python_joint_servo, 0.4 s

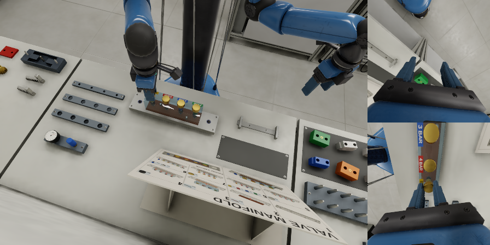R joints -28 9 99 0 -108 105, 437 -23 949, 0 0 -100, 97 23 0, 24. L joints 59 -3 117 0 -114 -24, 248 494 966, 0 0 -100, -57 82 0, 64. Torso joints 796. Base. Camera 783 180 1534, -43 -11 -90, -30 95 3
right.servo_j([-0.494, 0.154, 1.736, 0.001, -1.889, 1.836])
right.gripper.move(0.024)
left.servo_j([1.026, -0.049, 2.033, 0.000, -1.985, -0.415])
left.gripper.move(0.064)
torso.move(0.796)
base.move(0.000, 0.000, 0.000)

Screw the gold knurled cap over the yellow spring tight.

right.servo_j([-0.494, 0.154, 1.735, 0.001, -1.888, 2.726])
right.gripper.move(0.000)
